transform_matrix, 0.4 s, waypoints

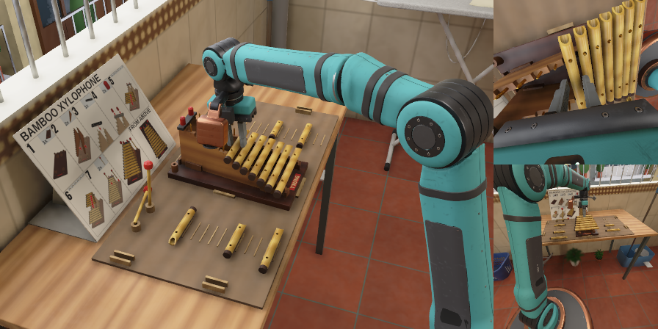R 599 -470 897, -12 2 -99, -97 20 12, 25. Camera 432 609 1646, 10 -79 -60, -99 -13 0
matrix: -0.204 -0.972 -0.118 0.599 -0.979 0.202 0.023 -0.470 0.002 0.121 -0.993 0.897; gripper: 0.025

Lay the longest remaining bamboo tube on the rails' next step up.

matrix: -0.203 -0.972 -0.117 0.593 -0.979 0.202 0.022 -0.458 0.002 0.119 -0.993 0.922
